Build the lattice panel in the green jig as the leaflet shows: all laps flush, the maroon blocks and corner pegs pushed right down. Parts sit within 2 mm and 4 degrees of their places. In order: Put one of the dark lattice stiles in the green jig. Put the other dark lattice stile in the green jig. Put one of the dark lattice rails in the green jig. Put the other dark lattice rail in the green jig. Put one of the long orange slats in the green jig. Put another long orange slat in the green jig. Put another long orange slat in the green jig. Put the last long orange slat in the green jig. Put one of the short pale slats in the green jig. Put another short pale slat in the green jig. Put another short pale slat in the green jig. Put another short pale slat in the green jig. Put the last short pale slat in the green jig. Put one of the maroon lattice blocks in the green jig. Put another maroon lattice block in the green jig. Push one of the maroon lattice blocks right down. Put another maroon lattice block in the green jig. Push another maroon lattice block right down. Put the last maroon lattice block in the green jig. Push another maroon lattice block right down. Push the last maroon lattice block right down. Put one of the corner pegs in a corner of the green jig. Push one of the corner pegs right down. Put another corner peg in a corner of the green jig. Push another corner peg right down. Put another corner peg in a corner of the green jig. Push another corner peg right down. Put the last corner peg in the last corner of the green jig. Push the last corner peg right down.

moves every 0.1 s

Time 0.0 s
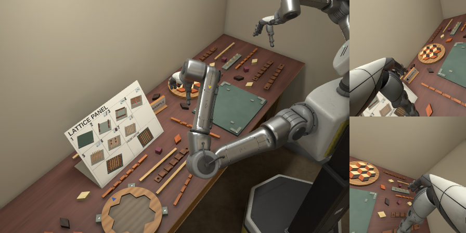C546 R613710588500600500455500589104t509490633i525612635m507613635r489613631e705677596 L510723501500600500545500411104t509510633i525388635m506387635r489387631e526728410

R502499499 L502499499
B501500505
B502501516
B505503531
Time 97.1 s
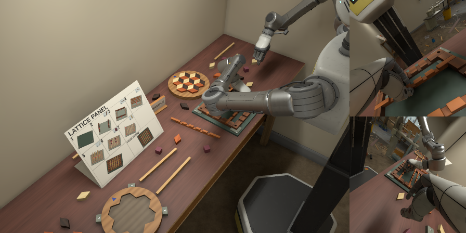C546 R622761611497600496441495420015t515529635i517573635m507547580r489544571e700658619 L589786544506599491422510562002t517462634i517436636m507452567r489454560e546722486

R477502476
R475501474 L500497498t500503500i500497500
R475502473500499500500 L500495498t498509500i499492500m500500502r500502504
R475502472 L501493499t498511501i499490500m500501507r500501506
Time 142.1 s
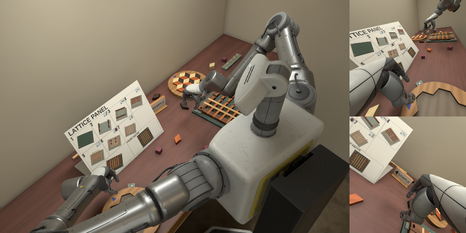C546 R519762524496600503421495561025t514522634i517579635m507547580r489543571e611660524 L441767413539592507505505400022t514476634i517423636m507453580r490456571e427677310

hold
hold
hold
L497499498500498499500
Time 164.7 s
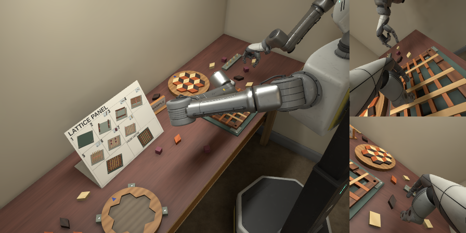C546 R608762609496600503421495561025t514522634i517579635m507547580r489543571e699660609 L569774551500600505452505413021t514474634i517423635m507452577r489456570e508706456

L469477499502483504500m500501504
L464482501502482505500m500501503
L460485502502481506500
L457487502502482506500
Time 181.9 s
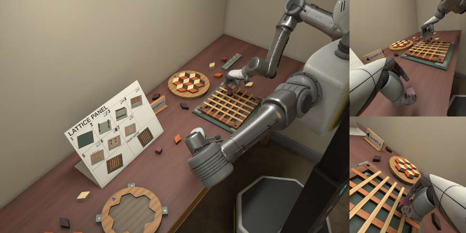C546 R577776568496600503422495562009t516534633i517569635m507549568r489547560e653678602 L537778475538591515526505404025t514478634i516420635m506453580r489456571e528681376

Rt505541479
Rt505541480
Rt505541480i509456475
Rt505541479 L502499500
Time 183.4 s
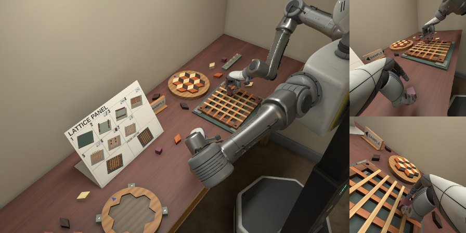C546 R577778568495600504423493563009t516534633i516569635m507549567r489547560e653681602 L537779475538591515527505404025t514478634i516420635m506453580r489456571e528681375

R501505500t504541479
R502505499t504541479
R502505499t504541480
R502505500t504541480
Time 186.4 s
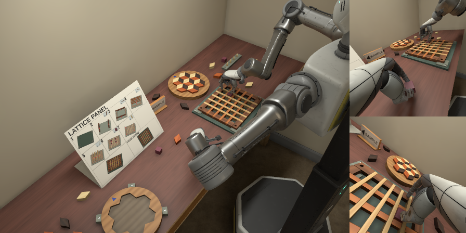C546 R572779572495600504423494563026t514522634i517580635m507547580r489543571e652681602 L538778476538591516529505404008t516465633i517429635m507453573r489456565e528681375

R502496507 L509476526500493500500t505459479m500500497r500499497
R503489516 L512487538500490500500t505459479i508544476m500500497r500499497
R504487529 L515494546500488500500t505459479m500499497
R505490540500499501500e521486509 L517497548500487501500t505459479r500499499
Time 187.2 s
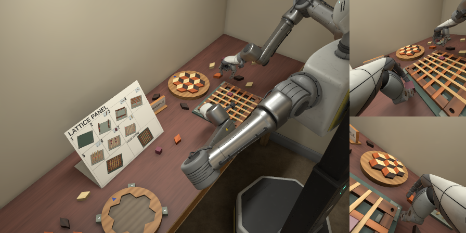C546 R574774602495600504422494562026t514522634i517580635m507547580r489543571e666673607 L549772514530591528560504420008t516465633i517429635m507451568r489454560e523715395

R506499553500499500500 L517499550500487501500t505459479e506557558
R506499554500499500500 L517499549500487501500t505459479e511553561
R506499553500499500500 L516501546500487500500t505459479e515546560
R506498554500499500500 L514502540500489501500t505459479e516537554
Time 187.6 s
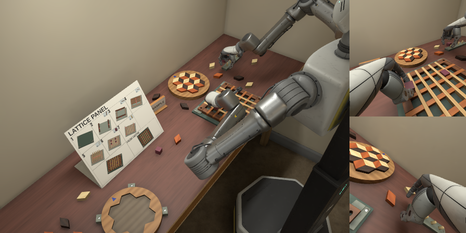C546 R576775626496600503421495561026t514522634i517580635m507547580r489543571e670672608 L555772536524591533574504433009t516465633i517429635m507451568r489454560e528738421

R506498553 L510505528500492501500t505459479e514525538
R506499551501499500500 L507508516501495501500t505459479e511515521
R505500548 L503508506t505459479
R504503541 L500506501500499500500t504459479
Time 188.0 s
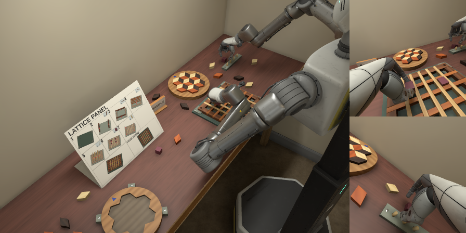C546 R579775649496600503420495559026t514522634i517580635m507547580r489543571e668673608 L558775544521591535580505440009t516465633i517429635m507451568r489454560e532745431

R502507528 L501503499t504460479
R502509517501499500500 Lt504460479i509545475
R502506507 Lt504460479
R501501501 Lt504460479
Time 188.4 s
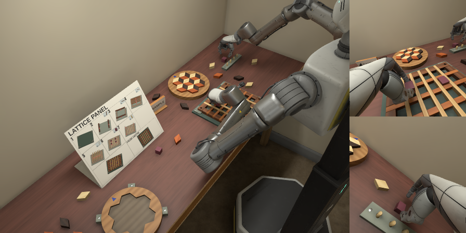C546 R579778658496600503419495558026t514522634i517580635m507547580r489543571e665677607 L558776545521591535580505440008t516464633i516429635m507451568r489454560e533746431

Lt504460480
Lt504460480
Lt504460480
Lt504460480
Lt503460480
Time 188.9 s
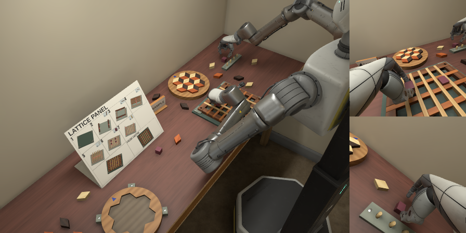C546 R579778658496600503419495558026t514522634i517580635m507547580r489543571e665678607 L558776544521591535580505440008t516464633i516429635m507451568r489454560e533746431

R501500498 Lt503461480
Lt503461480
Lt503461480
Lt503461480
Lt503461480
L501500498501500500500t503461480
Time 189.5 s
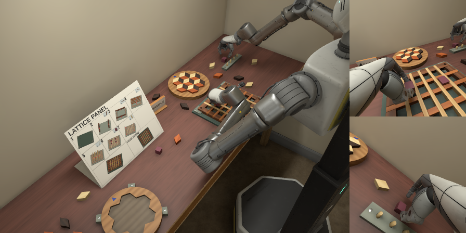C546 R579778658496600503419495558026t514522634i517580635m507547580r489543571e665678607 L558776544521591535580505440008t516464633i516429635m507451568r489454560e533746431

L502501497503500500500t503461480
L502503497503500500500t503461480
L501504498t503461480
L500505499t503461480
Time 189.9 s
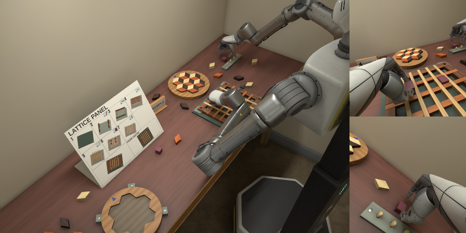C546 R579778657496600504419495558026t514522634i517580635m507547580r489543571e665678607 L559778544521590538580507440008t516464633i516429635m507451568r489454560e534747429

R500499499 L500505499t503461480
L501505499t503461480
L501505499t502461480
L501505499t502461480
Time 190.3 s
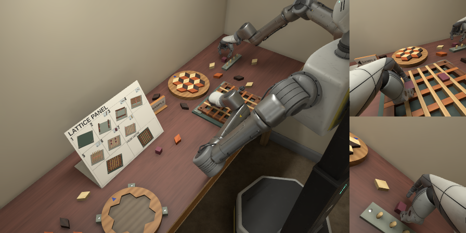C546 R579778657496600503419495558026t514522634i517580635m507547580r489543571e665678607 L559780544521590538580506440008t516464633i516429635m507451568r489454560e535747428

L500505499t502461480
L500504500t502461480
L500503500t502461480
R501499499 L500503499t502461480i509546474
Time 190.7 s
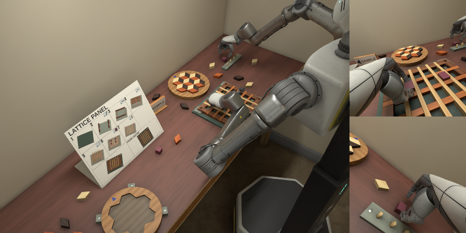C546 R579778657496600504419495558026t514522634i517580635m507547580r489543571e665678607 L559782544521590538580506440008t516464633i516429635m507451568r489454560e536748427

Lt502461480
L500499500t502461481
L500499500t502462481
Lt502462481
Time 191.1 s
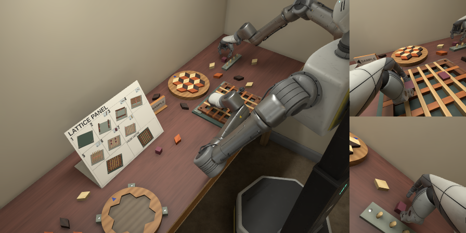C546 R579779658496600503419495558026t514522634i517580635m507547580r489543571e665678607 L559782544521590537580506440008t516464633i517428635m507451568r489454560e536748427

Lt502461481
Lt502462481
Lt502462481
Lt501467485i507541480
R501503499t501504500i500496500 Lt500485495i503519494
R501508499 Lt500501500i500499500
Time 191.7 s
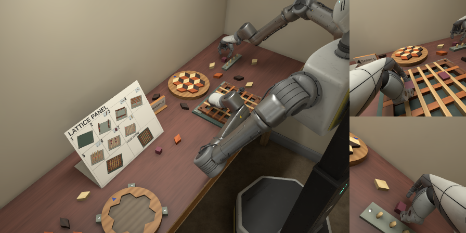C546 R579779658496600503419495558025t514522634i517579635m507547580r489543571e665678607 L559782544521590538580506440009t516465633i517429635m507451568r489454560e536748427

R501512499t501504500i500495500
R501513500t500503500i499495500 Li500499500
R501511500t500503500 Lt500501500
R501507499t501503500i500495500 L501499499t500502500i500499500
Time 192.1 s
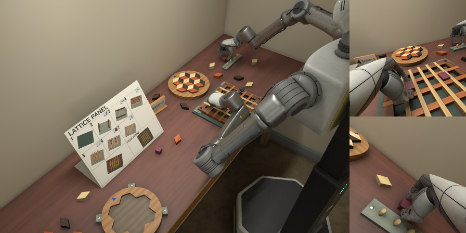C546 R579785658496600503419495558017t515527634i516573635m507547580r489543571e664684606 L559782544521590538580506440012t516466633i517426635m507451568r489454560e536748427

Rt500503500i500495500 Lt499507500i500494500m500501502r500501502
R501501499t500503500i500495500 L501498499t498513501i500490500m500502507r500501506
R501501499t500503500i500495500 L501494499t498515501i500493500m500502508r500501507
Rt500504499i501494498 L500490500t498509501i499498500m500501508r500501506
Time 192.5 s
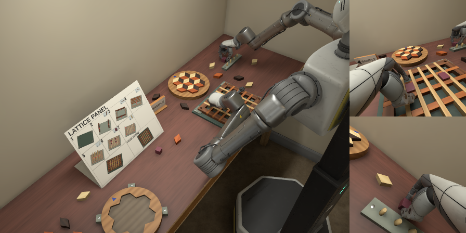C546 R579786658496600503419495558013t515529634i516569636m507547580r489543571e664685606 L559780544521590538580506440027t514478634i517417636m507453574r489455565e536748427

Rt502522493i504477491m500500497r500500498 L491491507t500501500i500502500m500500506r500501505
R501498499t504538484i507464482r500500497 L482495515i500503500r500501504
R501491499t506545478i509459477m500500496r500500497 L484500513r500501503
R501482499t505544479i508460477m500500497r500500497 L494505505
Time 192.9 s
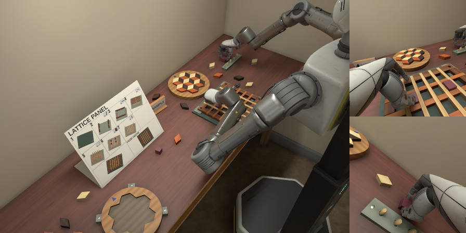C546 R579785658496600504419495558010t515531634i517567635m507548577r489543568e664684606 L553779548521590537580506440027t514479634i517420636m507453579r489456571e533746431

R502473493t506544478i509458476m500500497r500500497 L500505499t500499500
R503467487t505543479m500500497r500500497
R504474476t505543479m500500497r500501497 L497499495t500499501e496496499
R505485465t505542479m500500497r500501497 L492492491499499501500t500500501e491491496
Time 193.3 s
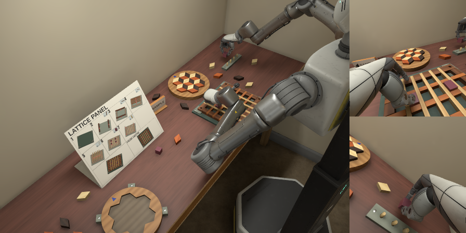C546 R580773652496600504419494559009t516532633i517568635m507548574r489544565e669673608 L553779548521590537580506440025t514478634i517420636m507453580r489457571e532745430

R506493455t505542479m500500497r500501497 L484488483498499502500e488486488
R507496450499501500500t505542479m500500497r500501497e512494502 L476488474497498503500e486480480
R507499447t505542479m500500497e508497501 L471492467496497504500e486477473
R507500448t505542479m500501497r500501499e505499501 L467496464495497504500e488475471
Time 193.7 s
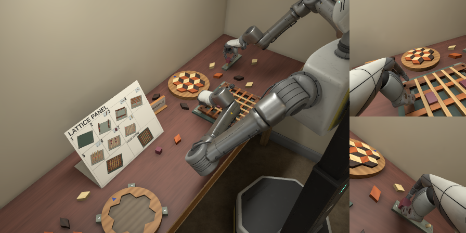C546 R582771632496600504420494560009t516532633i517568635m507548570r489545561e677669609 L542775538517593534582507442025t514478634i517420636m507453580r489457571e527737421

R507501448t505542479r500502499e503501500 L466499464494497504500e489473470
R507500449t505542479e500502500 L466499464494496504500e490471471
R508501450t505542479e497503500 L466499464494496503500e491470471
R508501449500501500500t505542479e494505499 L465499464495497503500e493469472
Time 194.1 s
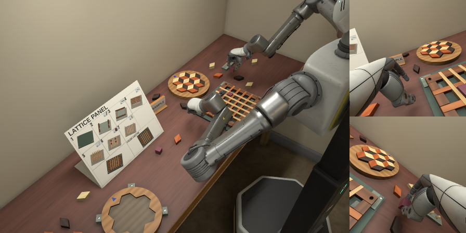C546 R585771610496600504420494560010t516532633i517568635m507549568r489547560e678670610 L527775521510596526584506446025t514478634i517420636m507453580r489457571e523724407

R508500449t505542479e491506499 L466499464495497504500e494468474
R508500449499501499500t505542479e488506499 L466499464494496504500
R507500449t505542479e484509498 L466499464494496503500
R507500450t505542479e484512497 L466499464494497503500
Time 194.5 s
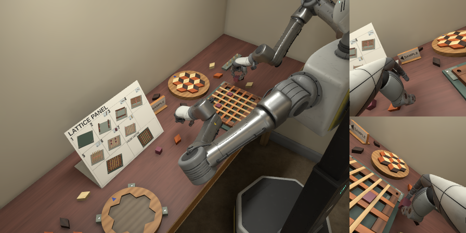C546 R588771587496600504421495561010t516532633i517568635m507549568r489547560e674673609 L511775505505598519586506450025t514478634i517420636m507453580r489457571e521710396

R507500449t505542479e479513495 L466498464494497504500
R508500450t504542479e477513494 L467498464494497503500
R508501453500501500500t504542479e474515492 L466499464494496503500
R507503457t504542479e474517491 L466500464494496503500
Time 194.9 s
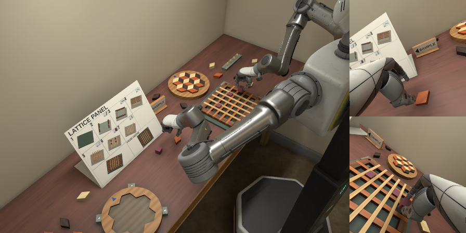C546 R591772566496600504421494562010t516532633i517568635m507549568r489547560e664679607 L495775489500599510589505454025t514478634i517420636m507453580r489457571e521695388

R505504468t504542479 L468500467495497503500
R504508480t504542479 L471503470495497503500
R503509490t504542479 L479506477496498502500
R502507497t504542479 L488508486497499502500
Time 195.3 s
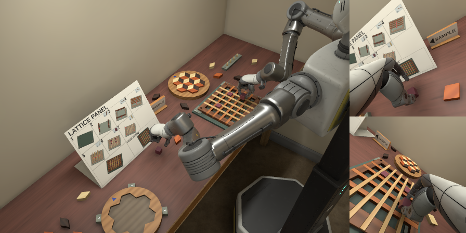C546 R592775556496600504421495562010t516532633i517568635m507549568r489547560e659686604 L482776476496600503590505457025t514478634i517420636m507453580r489457571e521687385

R501504500t504542479 L494506493
R501501500t504542479 L499502497
Rt504542479
Rt504542479 L502499500
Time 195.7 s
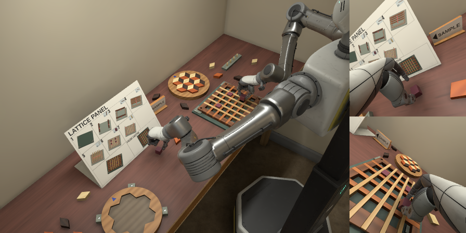C546 R592776556496600504421495562010t516532633i517568635m507549568r489547560e659687604 L480778474495600502590505457025t514478634i517420636m507453580r489457571e522687385

Rt504542479
Rt504542479
Rt504542479
R502499501t504542479i509456475 L502498501
Rt504542479
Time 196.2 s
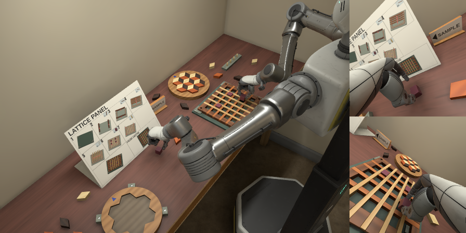C546 R593776556496600504421495562010t516532633i517568635m507549568r489547560e659687604 L480778474495600502590505457025t514478634i517420636m507453580r489457571e522688385

Rt504542479
Rt504542479
Rt504542479
R501500500500501500500t504542479
R501502501499502501500t504542480
R501503501499503502500t504542480
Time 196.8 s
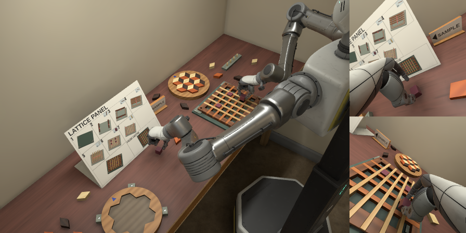C546 R592776556496600503422495563010t516532633i517568635m507549568r489547560e659688604 L480778474495600502590505457025t514478634i517420636m507453580r489457571e522688385

R501504501t504542479
R501504500t504542479
R501505499t504542479
R501505499t504542479e497503498
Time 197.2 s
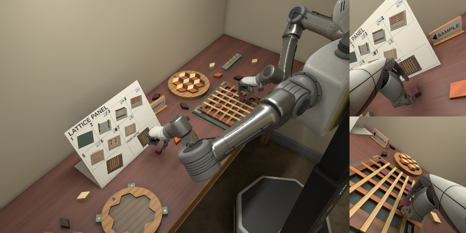C546 R592779556495600503424494564010t516532633i517568635m507549568r489547560e660690604 L481778474495600502590505457025t514478634i517420636m507453580r489457571e522688385

R502504500t504542479e498501499
R502504500t504542479e499502499
R502505500t504542479
R501504500t504542480
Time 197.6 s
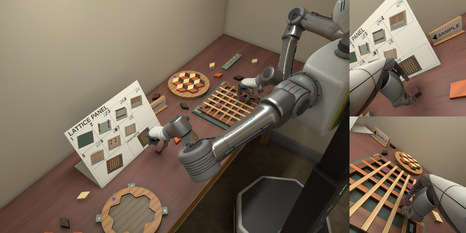C546 R592781556495600503424494564010t516532633i517568635m507549568r489547560e659691603 L480778474495600502590505457025t514478634i517420636m507453580r489457571e522688385

R501503500t504542480
R501502500t504542479
Rt504542479
R501499500t504542480
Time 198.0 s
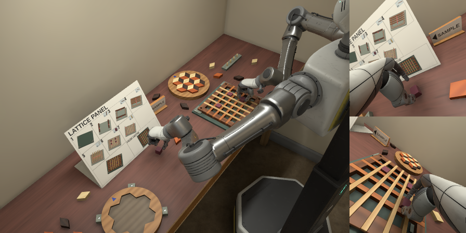C546 R592781556495600503423494564010t516532633i517568635m507549568r489547560e659692603 L481778474495600502590505457025t514478634i517420636m507453580r489457571e522688385

Rt504542480
Rt504542480
Rt504542479
Rt504542480
Rt504542480
Rt503540481i508458477 Lt500499500
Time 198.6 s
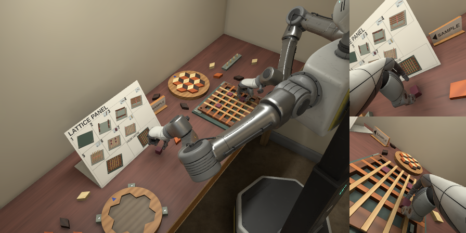C546 R592781556495600503424494564010t516532633i517568635m507549568r489547560e659692603 L481778474495600502590505457025t514478634i517420636m507453580r489457571e522688385

Rt501520493i503478492 L501502500t501496500i500504500
Rt500500499i500500501 L502507500t501494500i500505500
Rt500499500i500501500 L502511499i500505500
Ri501501500 L501513499t501495500i500505500
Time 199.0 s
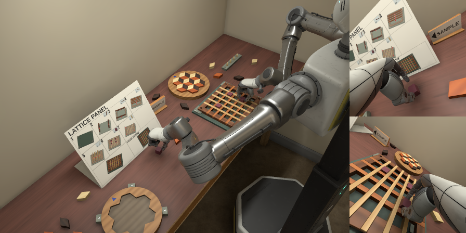C546 R592781556495600503423494564013t515530633i517570636m507549568r489547560e659692603 L481781474495600502590505457018t515473634i517424636m507453580r489457571e522691385

L501512499t501496500i500505500
Rt500499500i500501500 L501507500t501496500i500505500
R502499500t499495500i500504500m500500501r500499501 L502503500t501496500i500505500
R502498500t499493500i500507499m500499506r500498505 L502501500t500499500i499501500
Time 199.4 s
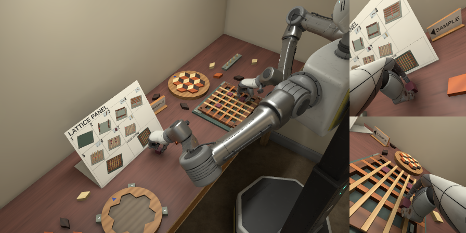C546 R592781556495600503424494564015t515529633i517572636m507549568r489547560e660692603 L481785474495600502590505457012t515469635i517428636m507453580r489457571e523695385

R501495500i499506500r500497507 Lt501482494i502519494m500500499r500500498
R501491500t499498501i499502500m500500506r500497507 L501500499t504465485i506535484m500500497r500500497
R496491503m500500506r500499506 Lt506456477i509543476m500500496r500500497
R488494510t500501501m500499506r500500504 Lt505457478r500500497
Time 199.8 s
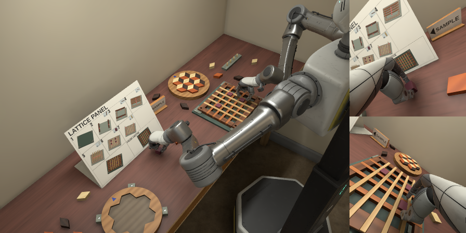C546 R592778557495600503424494564023t514524634i516577636m507548576r489543568e660690604 L481786474495600502590505457008t516466634i516430635m507453577r489457569e523695385

R488500510t500501500m500500502 L501493500t505457478i509543476m500500497r500500497
R495505505m500500502r500500501e497500499 L501484500t505458478i509544476m500500497r500500497
R500506501 L504474502500502500500t505459479m500500497r500499497
R502505500r500500501 L509468504500504500500t504459479i509545475m500500497r500499497
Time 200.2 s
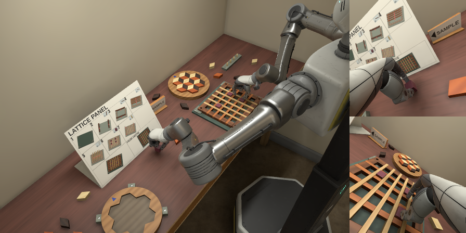C546 R588779560495600503423495564022t514524634i516577635m507547579r489544571e659688604 L481780474495600502590506456007t516465633i516429635m507453573r489456565e522690385

R504500503t500501500 L515472509500508500500t504459479m500500497r500499497
R507491508 L523482514500512500500t504459479m500500497r500499497
R513483517e516482507 L530491518500516500500t504459479m500499497
R520481526e528475511 L534495520500518500500t504459479r500499498
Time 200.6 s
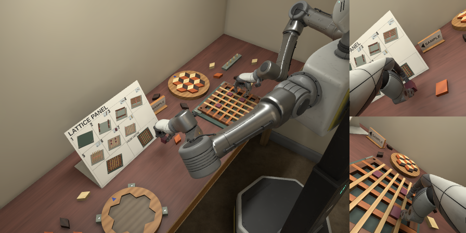C546 R591775564495600503424494564021t514525634i516577635m507547580r489544572e663684606 L490772480495600503581506441008t516465633i517429635m507453569r489455561e521683384

R526483533e539475512 L536498521500519499500t504459479r500498499
R528486538500500500500 L536499521500520499500t504459479m500499499
R529488540 L536499522500520500500t504459479
R529488540e546477504 L536499521500519500500t504459479e494507510
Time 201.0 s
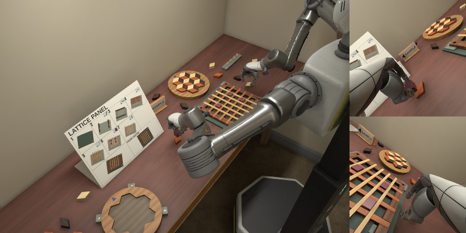C546 R602769580495600503424494564021t514525634i516577635m507547580r489544572e683674610 L505771490496600503560505420008t516465633i517429635m507452568r489453560e520686387

R530489540500500499500e545477501 L536499521501519499500t504459479i509546475
R530489540e543477498 L535499521500519499500t504459479
R530489540 L536500521500519499500t504460479
R530489540 L535500521500520499500t504460479
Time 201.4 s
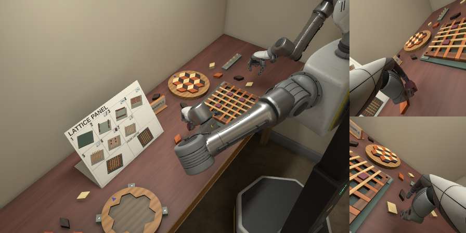C546 R615765597496600503423495564021t514525634i516577635m507547580r489544572e703665610 L521772499498600504535505406008t516465633i516429635m507451568r489453560e517690392

R528488538501500500500 L535499521500520500500t504460479
R526489536 L536499521500519500500t504460479
R520492527e527494493 L535499521500519499500t503460479
R513495518e516499495 L535499521500519499500t503460480
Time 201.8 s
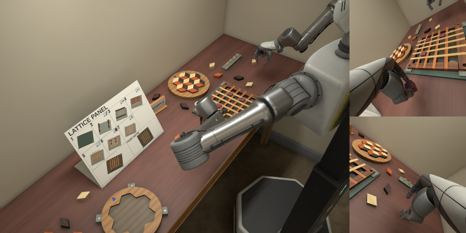C546 R625760612496600504423494564021t514525634i516577635m507547580r489544572e718660606 L536772509499600504506504400008t516464633i516429635m507451568r489453560e514695401

R507497509 L535499521500519499500t503460480
R503498503 L535499521500519499500t503460480
L534498521500519499500t503460480
L535499521500519500500t503460480
